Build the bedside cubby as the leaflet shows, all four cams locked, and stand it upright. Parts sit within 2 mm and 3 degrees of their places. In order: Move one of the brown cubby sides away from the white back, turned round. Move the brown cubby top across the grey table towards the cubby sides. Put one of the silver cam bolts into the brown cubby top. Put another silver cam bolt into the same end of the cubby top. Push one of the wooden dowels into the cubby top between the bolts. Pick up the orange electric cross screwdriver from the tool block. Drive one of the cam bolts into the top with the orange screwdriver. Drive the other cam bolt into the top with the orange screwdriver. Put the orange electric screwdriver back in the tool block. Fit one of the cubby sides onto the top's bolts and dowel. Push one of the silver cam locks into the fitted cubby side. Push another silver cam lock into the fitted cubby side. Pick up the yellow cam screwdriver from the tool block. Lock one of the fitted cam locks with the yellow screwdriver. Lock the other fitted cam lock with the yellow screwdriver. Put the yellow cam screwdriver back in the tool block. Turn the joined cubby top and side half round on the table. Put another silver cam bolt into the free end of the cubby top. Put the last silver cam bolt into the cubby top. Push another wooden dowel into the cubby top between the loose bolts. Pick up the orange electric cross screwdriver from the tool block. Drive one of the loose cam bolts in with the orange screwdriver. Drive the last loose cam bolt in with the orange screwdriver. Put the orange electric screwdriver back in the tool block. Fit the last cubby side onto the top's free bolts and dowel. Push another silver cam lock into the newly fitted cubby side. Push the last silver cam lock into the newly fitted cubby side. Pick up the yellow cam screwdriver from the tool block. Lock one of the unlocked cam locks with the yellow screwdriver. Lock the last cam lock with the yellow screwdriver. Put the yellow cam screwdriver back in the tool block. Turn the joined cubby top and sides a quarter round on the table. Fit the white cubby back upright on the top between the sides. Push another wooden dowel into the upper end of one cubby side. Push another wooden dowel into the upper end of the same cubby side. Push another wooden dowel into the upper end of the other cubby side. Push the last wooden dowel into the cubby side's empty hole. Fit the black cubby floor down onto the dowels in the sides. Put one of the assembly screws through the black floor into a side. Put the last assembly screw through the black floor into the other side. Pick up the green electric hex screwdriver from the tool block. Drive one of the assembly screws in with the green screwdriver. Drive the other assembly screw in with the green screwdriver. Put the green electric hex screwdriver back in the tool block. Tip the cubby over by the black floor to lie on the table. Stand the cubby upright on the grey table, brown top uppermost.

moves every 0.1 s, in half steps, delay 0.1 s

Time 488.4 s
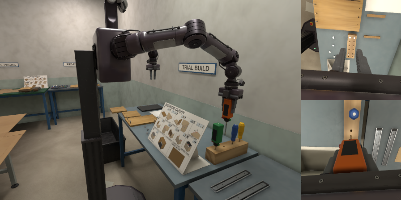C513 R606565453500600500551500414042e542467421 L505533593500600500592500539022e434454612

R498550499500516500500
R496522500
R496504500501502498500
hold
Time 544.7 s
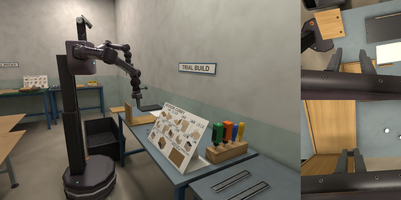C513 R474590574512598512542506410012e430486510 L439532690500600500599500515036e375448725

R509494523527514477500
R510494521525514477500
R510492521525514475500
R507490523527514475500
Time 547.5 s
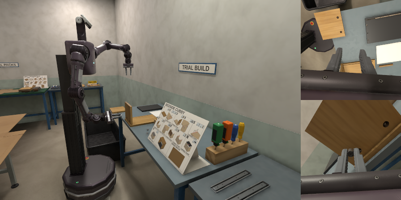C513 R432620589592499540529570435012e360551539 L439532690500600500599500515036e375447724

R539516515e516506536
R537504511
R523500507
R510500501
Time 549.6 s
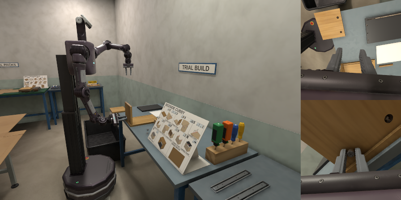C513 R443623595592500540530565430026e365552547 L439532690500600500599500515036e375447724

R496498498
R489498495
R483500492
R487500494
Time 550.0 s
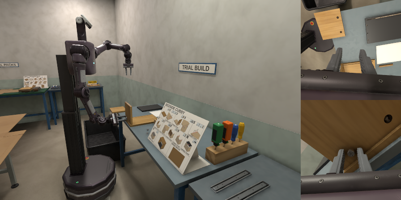C513 R441623594592500540530565430026e364552546 L439532690500600500599500515036e375447724

hold
hold
R500498498500500500474
hold
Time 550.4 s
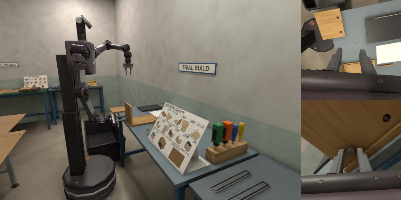C513 R441623594592500540530565430026e364552546 L439532690500600500599500515036e375447724

hold
hold
hold
hold
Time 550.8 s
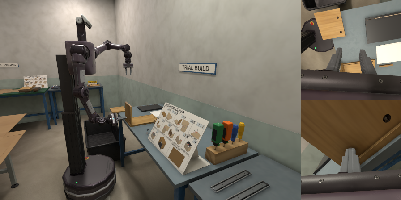C513 R441623594592500540530565430000e364552545 L439532690500600500599500515036e375447724

hold
R502500498
R504500500
R506498503
R506498503
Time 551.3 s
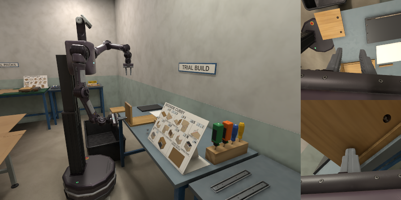C513 R442624594592500540530565430000e364552546 L439532690500600500599500515036e375447724

R508498503
R508500501
R504500500
hold
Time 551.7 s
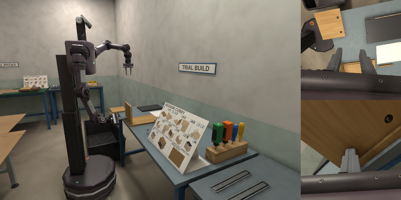C513 R443624595592500540530565430000e365552546 L439532690500600500599500515036e375447724

hold
R483498492500500500530
R466498484
R454500478
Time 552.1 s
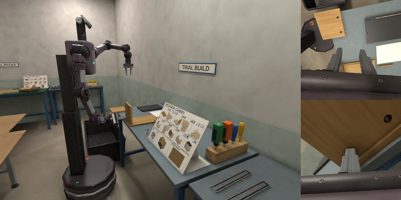C513 R441623594592500540530565430000e364552546 L439532690500600500599500515036e375447724

R458498481
R473498487
R491498495
hold
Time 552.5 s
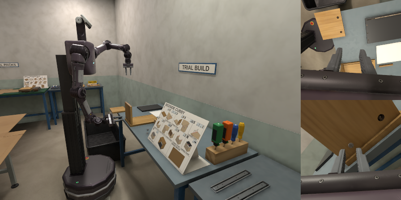C513 R434623591592500540530565430029e359551542 L439532690500600500599500515036e375447724

hold
hold
hold
hold
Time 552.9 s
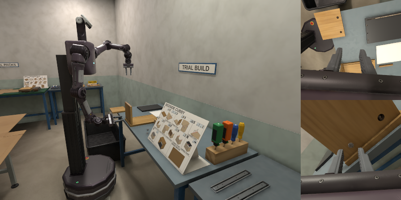C513 R434623591592500540530564430030e359551543 L439532690500600500599500515036e375447724

R498476496498496498500
R499452492494492497500e519486406
R493430487488488497500e535470375
R492414485486486496500e542454370
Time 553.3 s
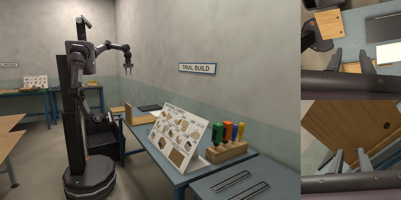C513 R434616590590500543534562429030e361550532 L439532691500600500599500515036e375447724

R490404485484484496500e543440376
R492398487483480494500e546430387
R493396487481478494500
R495398487479476493500
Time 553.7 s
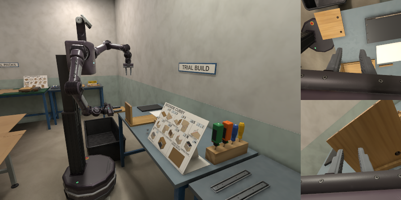C513 R432596586584505555545551426030e370537505 L439532690500600500599500515036e375447724

R499408488477474491500
R504422486477472491500
R505438489477472493500
R507450489477474493500
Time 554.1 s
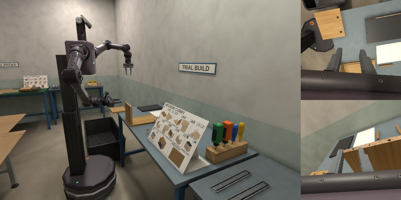C513 R433576583570514570563533430030e380511484 L439532690500600500599500515036e375448724

R507462489475474493500
R509470491475474493500
R511478491477474493500
R513486490477474493500
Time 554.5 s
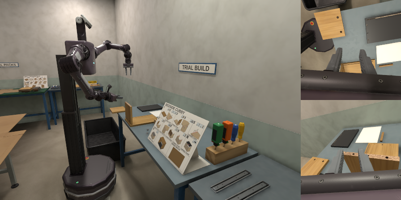C513 R435569581558523578576518437030e382498479 L439532690500600500599500515036e375448724

R513494490475474493500
R513498492475474493500
R515502490475474493500
R515502490474474495500
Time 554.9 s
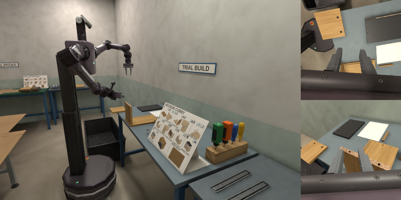C513 R439568579544536582588503452030e382488477 L439532690500600500599500515036e375448724

R515502490474474495500
R516502488477474493500
R516502488477474493500
R514502488474474495500
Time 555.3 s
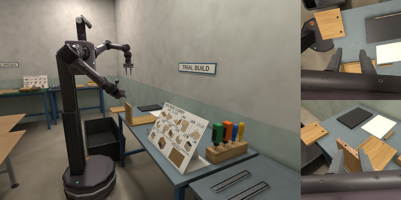C513 R443569577530550581595491471030e383485476 L439532690500600500599500515036e375448724

R513502490474474495500
R515502490475476493500
R509500491482484496500
hold
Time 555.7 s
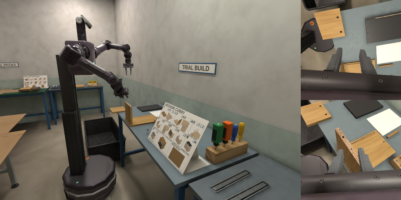C513 R446570574518563575598483491030e385486477 L439532690500600500599500515036e375448724

hold
hold
hold
hold
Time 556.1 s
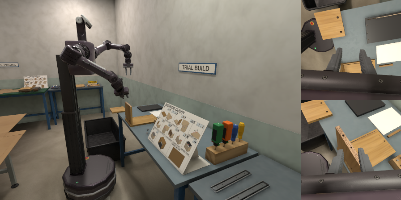C513 R446570574517564575598483492030e386486477 L439532690500600500599500515036e375448724

R498500502
R498500504
hold
hold
hold
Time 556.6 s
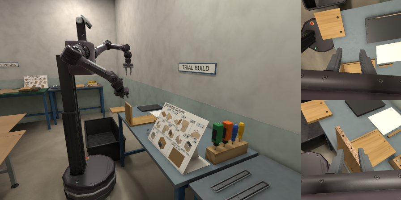C513 R446570574517564575598483492030e386486477 L439532690500600500599500515036e375448724

R505500495488488497500
R514502488479476493500
R518502486475474493500
R518502486475474493500
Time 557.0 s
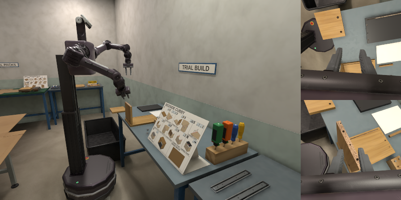C513 R448571572511571569598480505030e388488478 L439532690500600500599500515036e375448724

R518500486474474495500
R516500486474474495500e546512522
R516500484475474493500e545510524
R518502484475474493500
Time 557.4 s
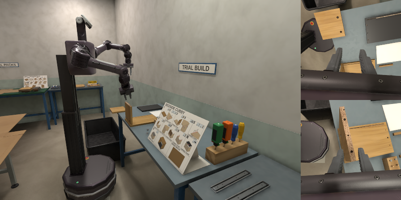C513 R453571569502583556593479529030e396491482 L439532690500600500599500515036e375448724

R520506484475474493500
R522508483475476493500
R525514479475476493500
R529522477475474493500
